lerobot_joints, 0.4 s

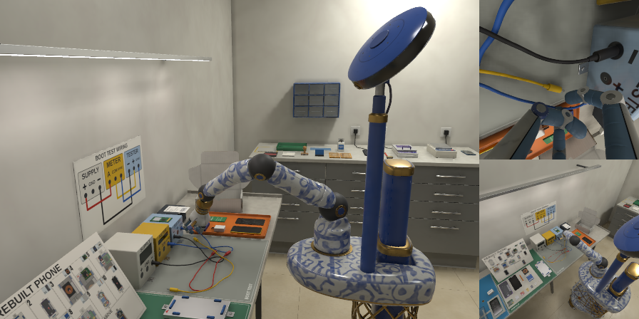R joints -32 53 -50 93 40 31 12, 652 -84 38, 33 -30 -89, 68 -58 45, 26, tips 0 28 101, 16 9 133, -15 9 133. Torso joints 537. Base. Camera 115 1413 771, 21 -95 -24, -98 -21 -2
{"j1.pos": -31.8, "j2.pos": 53.4, "j3.pos": -49.6, "j4.pos": 92.7, "j5.pos": 39.6, "j6.pos": 30.6, "j7.pos": 12.4, "grip.pos": 19, "thumb_x.pos": 0.0, "thumb_y.pos": 27.7, "thumb_z.pos": 101.3, "index_x.pos": 15.6, "index_y.pos": 9.3, "index_z.pos": 132.7, "middle_x.pos": -15.3, "middle_y.pos": 8.9, "middle_z.pos": 133.0, "t1.pos": 536.6, "forward.pos": 0.0, "left.pos": 0.0, "turn_left.pos": 0.0}

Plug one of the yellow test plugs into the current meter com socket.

{"j1.pos": -33.1, "j2.pos": 55.2, "j3.pos": -51.5, "j4.pos": 91.6, "j5.pos": 39.5, "j6.pos": 32.2, "j7.pos": 16.7, "grip.pos": 19, "thumb_x.pos": 0.0, "thumb_y.pos": 28.7, "thumb_z.pos": 102.3, "index_x.pos": 15.8, "index_y.pos": 9.9, "index_z.pos": 132.6, "middle_x.pos": -15.5, "middle_y.pos": 9.5, "middle_z.pos": 132.6, "t1.pos": 536.6, "forward.pos": -0.1, "left.pos": 0.0, "turn_left.pos": 0.0}
